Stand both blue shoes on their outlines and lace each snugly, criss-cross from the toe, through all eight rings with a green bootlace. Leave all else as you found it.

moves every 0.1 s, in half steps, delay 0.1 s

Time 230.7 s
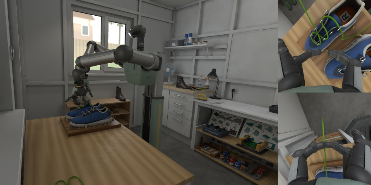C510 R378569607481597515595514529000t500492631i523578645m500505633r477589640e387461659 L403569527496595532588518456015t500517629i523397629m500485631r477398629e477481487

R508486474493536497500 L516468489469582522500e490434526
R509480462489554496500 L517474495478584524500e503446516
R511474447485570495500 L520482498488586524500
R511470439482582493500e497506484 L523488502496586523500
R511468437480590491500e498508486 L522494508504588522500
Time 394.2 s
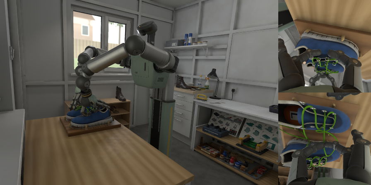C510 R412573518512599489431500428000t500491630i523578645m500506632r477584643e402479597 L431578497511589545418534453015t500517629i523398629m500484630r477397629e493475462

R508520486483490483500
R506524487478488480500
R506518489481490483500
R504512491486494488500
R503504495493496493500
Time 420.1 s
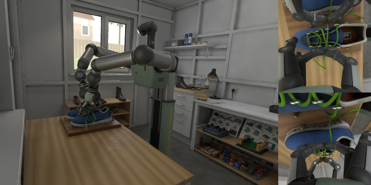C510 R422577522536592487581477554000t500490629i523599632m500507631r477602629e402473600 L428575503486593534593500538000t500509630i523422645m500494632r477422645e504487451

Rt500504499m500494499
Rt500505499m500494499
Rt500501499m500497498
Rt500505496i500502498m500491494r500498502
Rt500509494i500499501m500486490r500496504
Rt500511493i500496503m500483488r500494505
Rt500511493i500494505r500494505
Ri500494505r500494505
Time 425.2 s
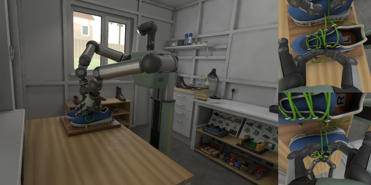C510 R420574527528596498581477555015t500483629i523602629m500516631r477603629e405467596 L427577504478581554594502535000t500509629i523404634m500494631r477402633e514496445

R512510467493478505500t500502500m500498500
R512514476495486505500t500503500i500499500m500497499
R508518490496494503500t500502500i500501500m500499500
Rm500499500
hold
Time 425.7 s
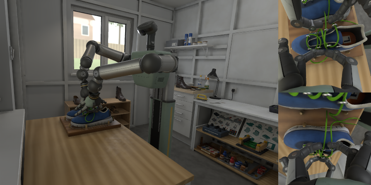C510 R423578521525597498574482565012t500485629i523602629m500514630r477603629e407469590 L428577503478581554594502535000t500509629i523404634m500494631r477402633e514496445

R502498502
Rt500501500m500499500
R502500502t500504500m500495500
hold
Rt500504500m500495500
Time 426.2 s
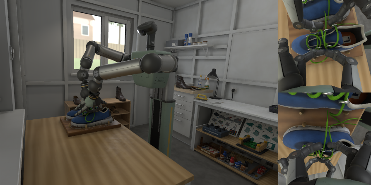C510 R423578521525597497574483565008t500486629i523603629m500512630r477603629e407469590 L427577504478581554594502535000t500509629i523404634m500494631r477402633e514496445

Rt500504500m500495500
Rt500504500m500495500
Rt500504500m500495500
Rt500504500m500495500
Rt500505499m500494499
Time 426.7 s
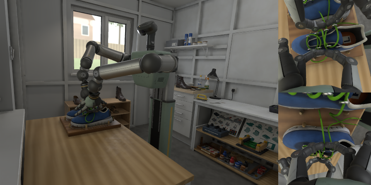C510 R423578521525597497574483565000t500490630i523603629m500507632r477603629e407469590 L427577504478581554594502535000t500509629i523404634m500494631r477402633e514496445

Rt500503499m500496499
Rt500504497i500498502m500492495r500499501
Rt500508494i500495505m500487491r500496504
Rt500510493i500494505m500483488r500493506
Rt500510493i500494505r500492506
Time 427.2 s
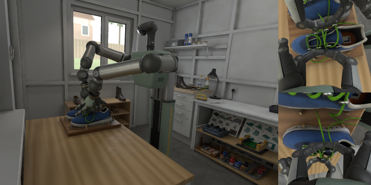C510 R423578521525597497574483565000t500491630i523600631m500506632r477601631e407469590 L427577504478581554594502535000t500509629i523404634m500494631r477402633e514496445

Ri500494505r500493505
Ri500494505r500494505
Ri500493505r500493504
Rr500493504 Li500499500
R500492502502506502500r500493504 L500494500t500500499i500498499m500500498r500498498
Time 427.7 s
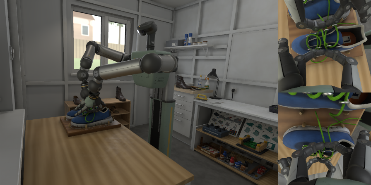C510 R423578521525597497574483565000t500491630i523591639m500506632r477590639e407469590 L427577504478581554594502535000t500509629i523404634m500494631r477402633e514496445

R500484502502516502500i500496502r500493504 L498490498t500505499i500496497m500495499r500497497
R502472502505530503500i500496503r500493504e503488506 L496488499t500508499i500495496m500491499r500496496
R501462504509544504500i500495503r500494503e503482508 L496488499502500500500t500508500m500491500r500496496
R501454504511556506500r500496502 Lr500497498
R501450504511560506500i500500499r500497501 L500496500500500500500
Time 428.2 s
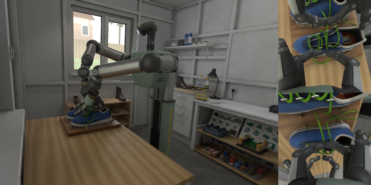C510 R423572521521598496589482542000t500491630i523585642m500506632r477580644e407465593 L426575503478581555594501535011t500515629i523398630m500486630r477402633e514495446

R501450504511560506500i500500499
R501450506511560506500i500499500 L500498502r500496497
R496458513509548504500i500495502
R492468526507532503500i500494503
R487480549505516503500e496484535
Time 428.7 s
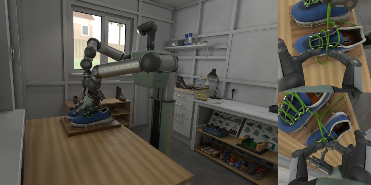C510 R422560523514599496599486492000t500491630i523582643m500506632r477578645e407461597 L426575503479581555594501535015t500517629i523398629m500484631r477398630e513495446

R478486569505506503500e495484550 Lr500498498
R474496580509494506500e498484543
R474504580516484511500
R480510567519480515500
R487516551521478516500
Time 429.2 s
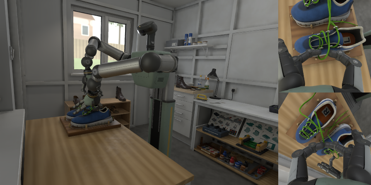C510 R415558541507600506600494493000t500491630i523578645m500506632r477578645e407456606 L426575503479581555594501535016t500517629i523398629m500484631r477399631e513495446

R488514549521476515500
R487510549519478513500
R488502545512486510500
R491494538507494505500
R493490530
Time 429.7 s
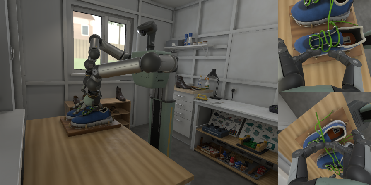C510 R411561554493598520599505511000t500491630i523578645m500506632r477578645e409454605 L426575503479581555594501535016t500517629i523398629m500484631r477399631e513495446

R494492523e502490514
R497494515e503492506
Re502500498
hold
hold
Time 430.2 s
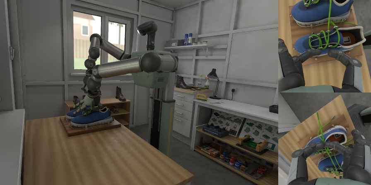C510 R410560558493598521599505511000t500491630i523578645m500506632r477578645e409452608 L426575503479581555594501535016t500517629i523398629m500484631r477399631e513496446

hold
hold
hold
hold
R499496506 L504496499496508501500
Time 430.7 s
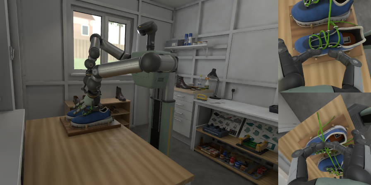C510 R410560558493598521599505511000t500491630i523578645m500506632r477578645e409452608 L426575503479581555594501535016t500517629i523398629m500484631r477399631e513495446

R498494511 L506492497491518504500e483478507
L507486493483532509500e476462514
L508480490476548512500e467448520
R502496498498508500500 L511474484470562516500e461436529
R503494491496520501500 L515472481464572517500e463428533
